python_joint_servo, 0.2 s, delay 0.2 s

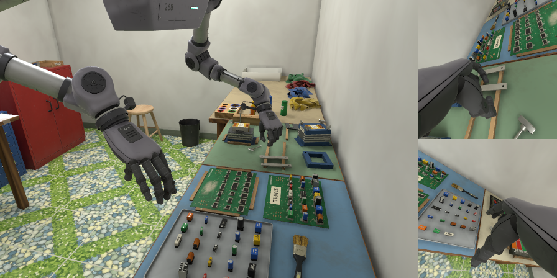R joints -66 53 136 -17 -39 66, 219 -350 1000, 0 0 -100, 100 0 0, 96, tips 15 -12 123, 26 105 124, 5 106 125, -16 106 122, -40 102 103. L joints -33 23 111 47 -45 -45, 259 302 837, 2 -2 -100, -77 63 -3, 18, tips 16 -25 108, 23 -72 109, 5 -43 74, -11 -40 65, -27 -38 59. Torso joints 618. Base. Camera 590 -708 1316, -48 78 -40, 86 51 -2
right.servo_j([-1.155, 0.928, 2.368, -0.298, -0.685, 1.150])
right.gripper.move(0.096)
right.move_thumb(0.015, -0.012, 0.123)
right.move_index(0.026, 0.105, 0.124)
right.move_middle(0.005, 0.106, 0.125)
right.move_ring(-0.016, 0.106, 0.122)
right.move_little(-0.040, 0.102, 0.103)
left.servo_j([-0.582, 0.403, 1.931, 0.818, -0.785, -0.786])
left.gripper.move(0.018)
left.move_thumb(0.016, -0.025, 0.108)
left.move_index(0.023, -0.072, 0.109)
left.move_middle(0.005, -0.043, 0.074)
left.move_ring(-0.011, -0.040, 0.065)
left.move_little(-0.027, -0.038, 0.059)
torso.move(0.618)
base.move(0.000, 0.000, 0.000)

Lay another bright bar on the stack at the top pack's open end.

right.servo_j([-1.158, 0.932, 2.367, -0.301, -0.684, 1.157])
left.servo_j([-0.378, 0.368, 1.768, 0.959, -0.998, -1.110])
left.gripper.move(0.015)
left.move_thumb(0.016, -0.023, 0.109)
left.move_index(0.023, -0.068, 0.110)
left.move_little(-0.027, -0.038, 0.060)
